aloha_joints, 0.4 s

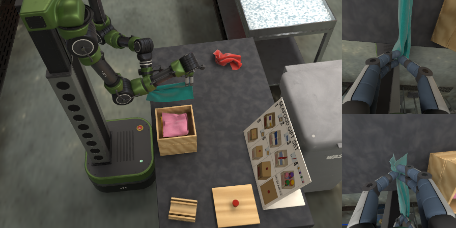R joints -9 8 103 40 -101 111, 500 -83 161, 0 0 -100, 0 -100 0, 0, tips 0 -9 145, 12 3 146, -12 3 147. L joints -48 -8 121 26 -82 141, 294 -83 161, 0 0 -100, 0 -100 0, 0, tips 0 6 147, 12 -5 147, -12 -7 147. Torso joints 717. Base. Camera 404 -1271 1566, -1 58 -81, 99 -8 -7
[-0.830, -0.139, 2.120, 0.455, -1.438, 2.467, 0.00, 0.000, 0.006, 0.147, 0.012, -0.005, 0.147, -0.012, -0.007, 0.147, -0.161, 0.146, 1.804, 0.701, -1.763, 1.935, 0.00, 0.000, -0.009, 0.145, 0.012, 0.003, 0.146, -0.012, 0.003, 0.147, 0.717, 0.000, 0.000, 0.000]

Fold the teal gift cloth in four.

[-0.788, -0.224, 2.095, 0.495, -1.335, 2.381, 0.00, 0.000, -0.006, 0.141, 0.012, 0.004, 0.144, -0.012, 0.003, 0.143, -0.225, 0.126, 1.738, 0.662, -1.668, 1.915, 0.00, 0.000, -0.001, 0.142, 0.012, -0.003, 0.143, -0.012, -0.004, 0.144, 0.717, 0.000, 0.000, 0.000]
